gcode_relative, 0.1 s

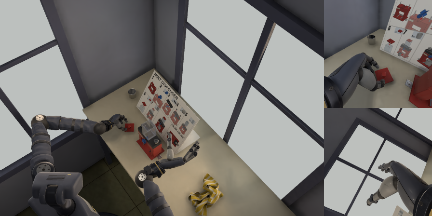R 544 -203 553, 89 39 23, 40 -92 0, 96, tips 15 -12 123, 21 106 124, 4 106 125, -13 107 122, -28 104 102. L 601 268 46, 39 -42 -82, -73 -68 0, 25, tips 15 -19 124, 15 -74 125, 6 -44 74, -10 -40 66, -21 -39 59. Base. Camera 68 -523 1686, 40 36 -84, 67 -74 0

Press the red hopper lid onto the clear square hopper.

T2 G91 G1 X1.2 Y-1.6 Z-2.9 A0.0 B0.0 C0.0 S22.0
T2 M100 (thumb) 0.2 -3.3 -0.6
T2 M100 (index) 0.2 4.0 -0.5
